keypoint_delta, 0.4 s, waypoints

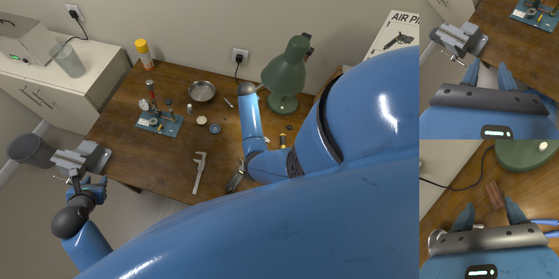R 208 778 636, 28 81 51, 66 23 -72, 68. L -395 666 181, -26 71 65, 96 26 11, 42. Base. Head -29 63. Camera 872, 0 89 46, 100 0 0

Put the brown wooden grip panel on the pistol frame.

R523545529501513487531473516 B500500500 E500500
